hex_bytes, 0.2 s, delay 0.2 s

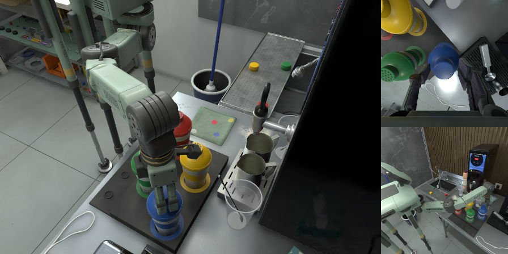R -62 579 334, 0 100 0, 29 0 -96, 63. Base. Camera 1578, 0 73 68, 100 0 0

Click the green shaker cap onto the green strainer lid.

8707836CD8037FF82B7A9800800800
